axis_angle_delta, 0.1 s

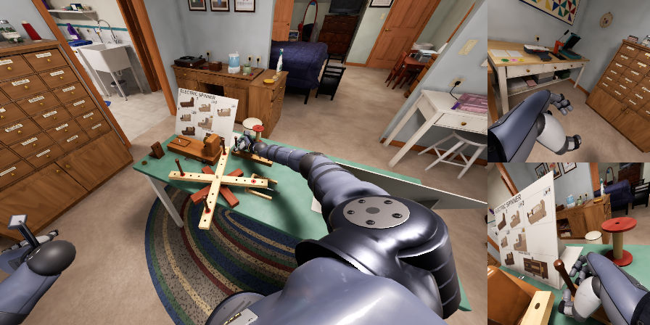R 745 -439 55, 63 52 -57, 64 -77 0, 14, tips 17 26 106, 17 68 108, 6 43 74, -10 40 66, -22 39 59. L 618 339 159, 82 0 -57, 0 -100 0, 49, tips 15 -15 124, 24 -78 126, 6 -78 125, -10 -40 66, -21 -39 59. Base. Head -36 45. Camera 117 -47 661, 57 -42 -71, -59 -81 0

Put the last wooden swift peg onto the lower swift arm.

right position: -0.1 -0.1 0.0; thumb: 0.0 0.0 0.0; index: 0.0 0.1 0.0; middle: 0.0 0.0 0.0; ring: 0.0 0.0 -0.1; little: 0.0 0.0 0.0
left position: -0.1 0.0 0.1; gripper: 4.8; thumb: 0.0 0.0 0.0; index: 0.0 0.0 0.0; middle: 0.0 0.0 0.0; ring: 0.0 0.0 0.0; little: 0.1 0.0 0.0
base: 0.0 0.0 0.0
head: 0.1 0.0
